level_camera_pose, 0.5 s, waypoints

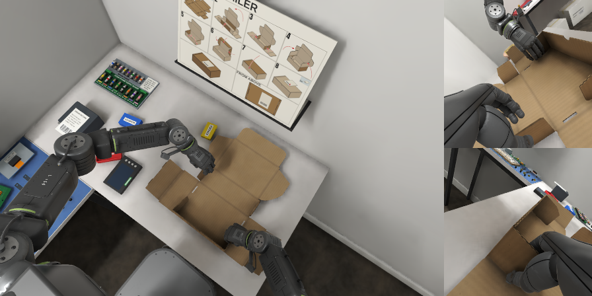R 36 1097 78, -5 100 -8, -86 0 51, 0, tips 14 34 105, 19 44 105, 3 43 104, -11 41 102, -23 41 92. L -77 1018 323, -2 100 -3, -83 0 55, 26, tips 13 -20 104, 17 -59 106, 3 -59 105, -11 -59 102, -23 -61 92. Base. Camera 1112, 0 93 37, 100 0 0
R509774269495600492414500551000t500500500i500500500m500500500r500500500l500500500 L481755331498600497417500555026t500500500i500500500m500500500r500500500l500500500 B500500500

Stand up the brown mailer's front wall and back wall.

R509777269495599491414501551000t503533481i497486493m501490495r501496498 L481755331498600497417500555025r500501500
